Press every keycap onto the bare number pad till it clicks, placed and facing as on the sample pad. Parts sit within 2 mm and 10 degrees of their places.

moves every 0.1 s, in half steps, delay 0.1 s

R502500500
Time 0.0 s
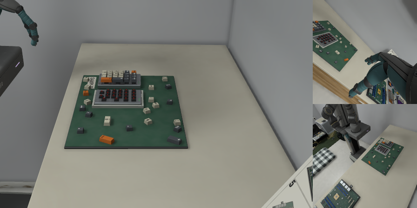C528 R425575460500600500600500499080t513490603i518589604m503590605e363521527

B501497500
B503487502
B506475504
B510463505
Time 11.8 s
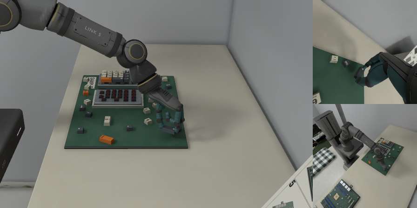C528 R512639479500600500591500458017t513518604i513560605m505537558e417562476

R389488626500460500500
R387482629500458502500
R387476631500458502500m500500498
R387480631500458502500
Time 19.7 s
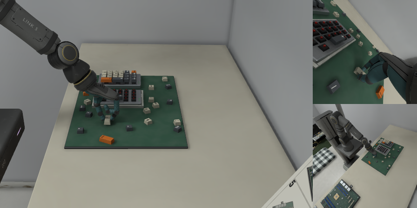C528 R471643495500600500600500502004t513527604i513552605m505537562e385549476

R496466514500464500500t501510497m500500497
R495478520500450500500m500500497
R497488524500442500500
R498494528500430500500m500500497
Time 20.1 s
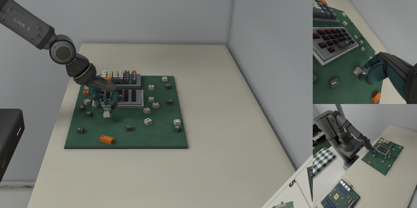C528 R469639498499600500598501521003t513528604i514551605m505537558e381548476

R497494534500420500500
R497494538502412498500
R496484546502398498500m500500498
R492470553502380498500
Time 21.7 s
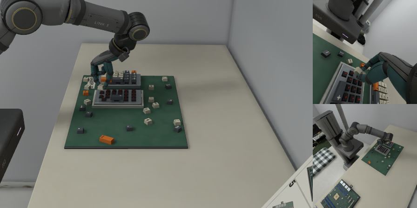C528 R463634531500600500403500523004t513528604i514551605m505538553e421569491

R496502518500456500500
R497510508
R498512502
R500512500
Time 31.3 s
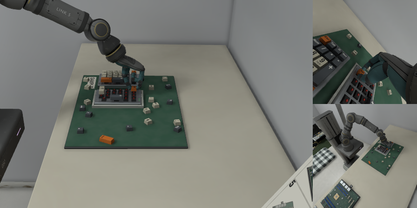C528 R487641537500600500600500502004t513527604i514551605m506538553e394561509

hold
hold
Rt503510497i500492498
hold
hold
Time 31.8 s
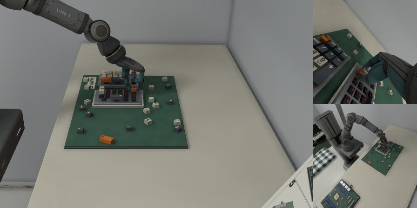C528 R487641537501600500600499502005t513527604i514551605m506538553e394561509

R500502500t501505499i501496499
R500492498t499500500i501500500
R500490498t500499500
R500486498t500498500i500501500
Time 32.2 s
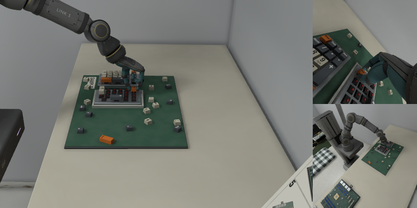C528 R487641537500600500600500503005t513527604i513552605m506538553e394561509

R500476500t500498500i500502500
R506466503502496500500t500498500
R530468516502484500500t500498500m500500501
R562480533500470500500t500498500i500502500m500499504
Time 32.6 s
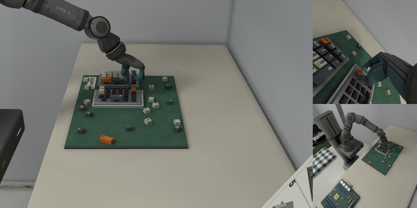C528 R487638537500600500600500503009t513524604i514554605m506538553e394560508

R597490554500454500500t500498500i499502500m500498506
R620500567500444500500i499502500m500499506
R624514568502442500500m500500505
R613528558502446498500i500501500m500500502
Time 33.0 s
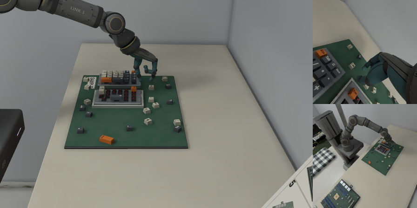C528 R499636545500600499597501523011t513522604i513556605m506536558e406565507

R582534538504462499500m500500502
R552530517m500500502
R527522506
R514512500
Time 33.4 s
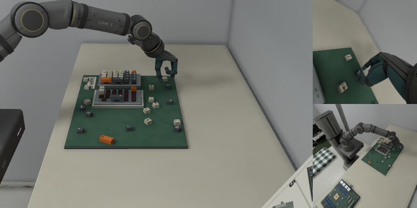C528 R513640553500600499589501545012t513522604i513557605m506536561e422579506

hold
hold
hold
hold
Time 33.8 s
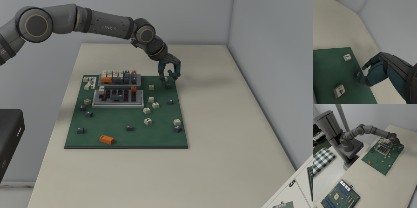C528 R515642553500600500589500546012t513522604i513557605m506536562e423581505

R500508498500498500500
R500516498500496500500
R500518498
R500516498500496500500
hold
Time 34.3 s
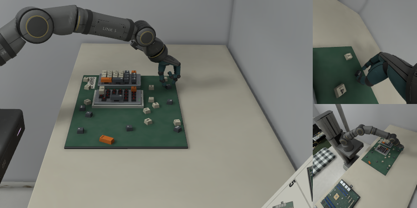C528 R515644553500600500588500548012t513522604i513557605m506536562e424582505

hold
hold
hold
Rt500502500i500497500
Rt500504500i500495500
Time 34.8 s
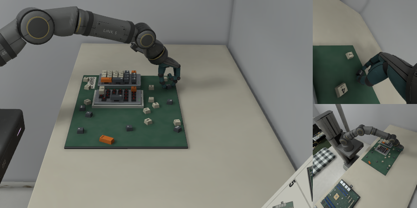C528 R515645553500600500587500548012t513522604i513557605m506536562e424582505

hold
Rt500503500i500495500
Rt500503500i500495500
Rt500503500i501495500
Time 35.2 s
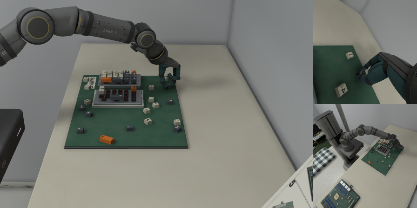C528 R515645553500600500587500548006t513525604i513552606m506536562e424582505

R500492498i500497499
R498482498500502500500t500506498i501493497m500500498
R493468491500514500500t501510497i502490496m500500497
R484458484500530500500
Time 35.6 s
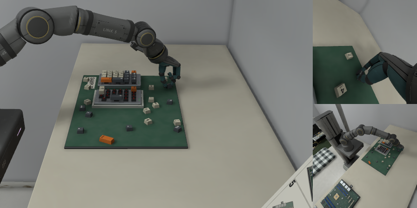C528 R515644553500600500588500548005t513526604i513550605m506537561e424582505

R470464470500562500500t501511497i502490497m500500497
R456472453500590500500i501490497m500500497
R446468440500614500500
R441458431500628498500m500500497
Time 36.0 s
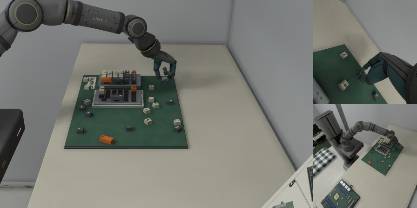C528 R510639548499600500599501517004t513527604i514550605m506537557e417576509

R437462429500636498500
R437474429498640498500e457534561
R435488428498640500500m500500498
R435496430496640499500
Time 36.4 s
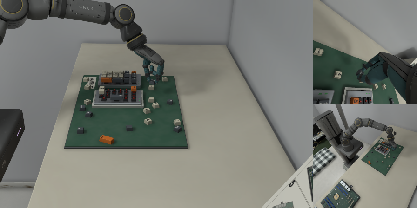C528 R501634537499600501585501447004t513527604i513550605m506537555e405576519

R435500432496636499500
R438504435496628499500m500501499
R449508446498604502500
R463510460498576502500
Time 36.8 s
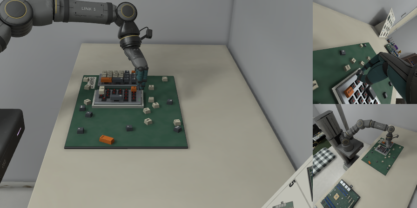C528 R491634527501600501529501404004t513527604i513550605m506537553e407582523

R477516477498546502500
R490518486
R495516493500510502500
R499512496
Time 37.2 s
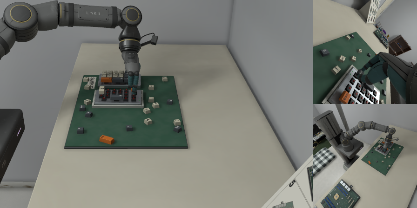C528 R488636523500600500504500400004t513527604i513550605m506538553e410586523

hold
hold
hold
hold
R500504498
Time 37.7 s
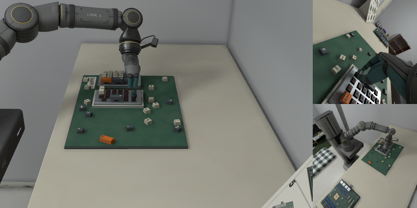C528 R487638523500600500503500400004t513527604i513550605m506538553e410586523

R498508498500498500500
R498512498
R498512498
R500512498
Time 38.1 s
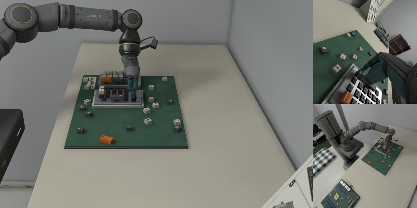C528 R487639523500600500503500400004t513527604i513550605m506538553e410586523

R500514498
R500516498
R500520498
R500520498
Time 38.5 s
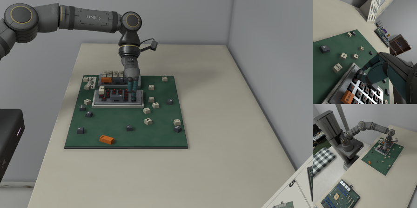C528 R487640523500600500504500400004t513527604i513550605m506538553e410587523

R500520498
hold
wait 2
R500508498t501505499i501494498
R500500498t500500501i500499500
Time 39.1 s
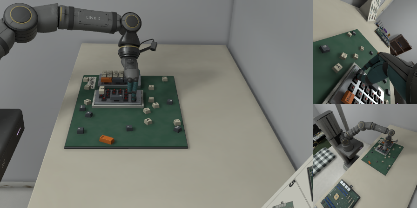C528 R487641523501600500504500400004t513527604i513550605m506538553e410587524

R500496498t500499500i500501500
R500492498t500498500i500502500
R500478498t500497500i500502500
R501466492t500497500i500503500
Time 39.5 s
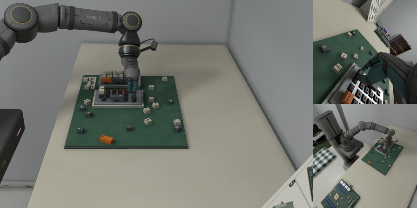C528 R487640523500600500503500400007t513525604i513552606m506538553e410587523

R500466460500494500500t500496500i500504500
R499478419500490500500t500498500i500504500m500499504
R497490374500484500500m500500505
R498500344500480500500e465440479
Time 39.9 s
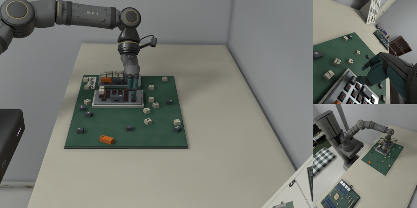C528 R487636516500600500507500400012t513522604i513556606m506537555e408583522

R496516342500480500500m499500505
R496530356500482500500m499500504
R494534396m500500502
R493530434m500500502
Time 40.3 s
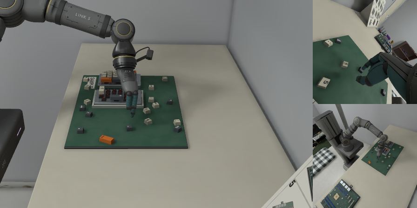C528 R487638493500600500517501401013t513522604i513557606m505537561e404574519

R495522467498496500500
hold
R499508494
R501502496500500500500
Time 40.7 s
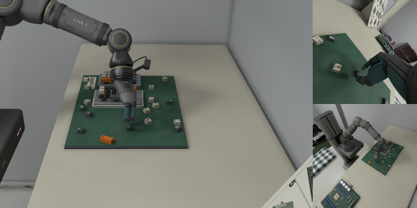C528 R486642487500600500519500402013t513522604i513557606m505537562e404573518

hold
R500500498
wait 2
R500508498
R500514498500498500500
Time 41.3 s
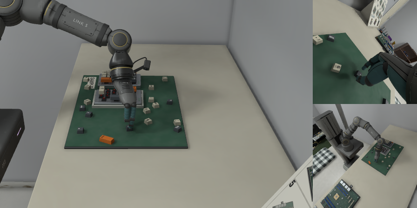C528 R486642487500600500519500402013t513522604i513557606m505537562e404573518

R500518498
R500514500
hold
R500504498
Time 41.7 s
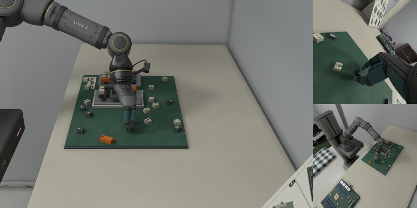C528 R486644487500600500520500402013t513522604i513557606m505537562e404574518

R500502498
hold
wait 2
Rt500505500i500494500
R500500498
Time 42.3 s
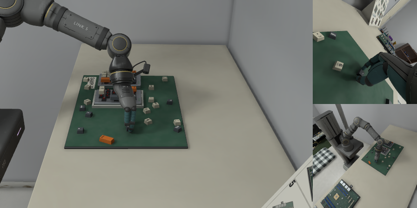C528 R486645487500600500520500402013t513522604i513557606m505537562e404574518

Ri500494500
Rt500504500i500493500
Rt500501500i500497499
R500498498t500505499i501494498
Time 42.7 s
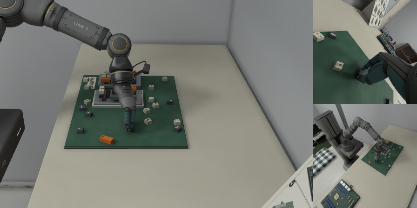C528 R486645487500600500520500402006t513526605i513551606m505537562e404574518

R500492500t501509497i502490496m500500497
R500482500500498500500t501511496i502489496
R499470504500488500500
R499460510500472500500t501512496i502489496m500500497
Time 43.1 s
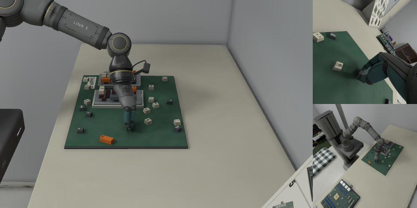C528 R486644487500600500520500402004t513526604i514550605m505537560e404574518

R497464522500444500500t501512497
R497474534500414500500i501489496m500500497
R495486548500386500500
R494494556502364500500
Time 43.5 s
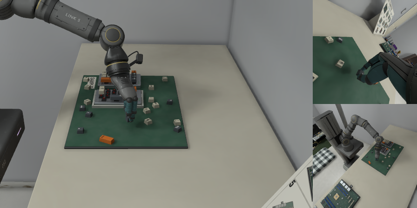C528 R486638490500600500543500410004t513527604i514550605m505537557e398567515

R491498563502352500500t501511497m500500498
R491498563502350500500
R492486559500362498500
R495472552501376496500m500500498
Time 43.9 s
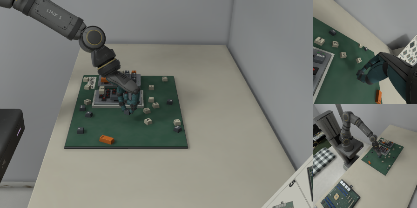C528 R485638499498600500593502464004t513526604i513549605m505537555e391555499

R496462544501388496500
R496468542500394498500
R498478542502396498500
R498490546504394499500
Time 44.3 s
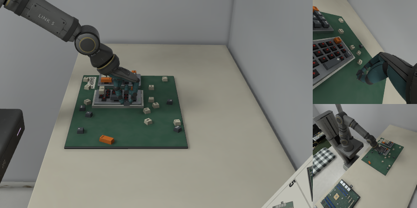C528 R483635507499600498596502528004t513526604i513549605m505537553e392551483

R499496552504380501500
R498500558506366501500
R498502558506364501500
R497504552506372501500
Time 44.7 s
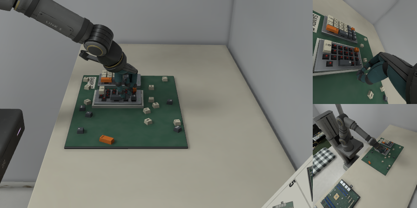C528 R483634515500600497562502579004t513526604i513549605m505537553e399553482

R496504542506400501500
R496506528504428503500
R498512516502458502500
R499516506
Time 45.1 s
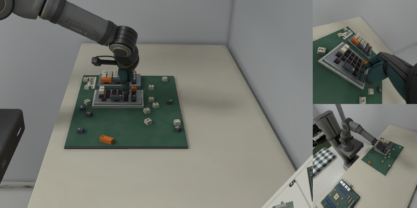C528 R482635522501600499506501600004t513526604i513549605m505537553e412559483

R500514502
R500510500
hold
hold
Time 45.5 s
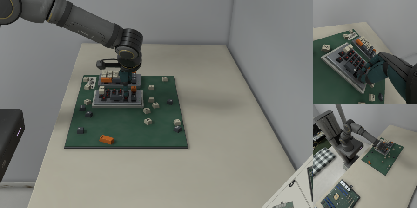C528 R482637523500600499497501600004t513526604i513549605m505537553e414561483

hold
hold
R498504500
R498508500
R498512500
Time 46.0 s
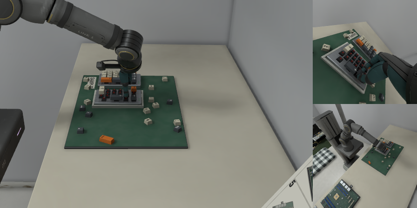C528 R482638523500600500497500600004t513526604i513549605m505537553e414561483

R498512500
R498514500
R500514500
R500516498
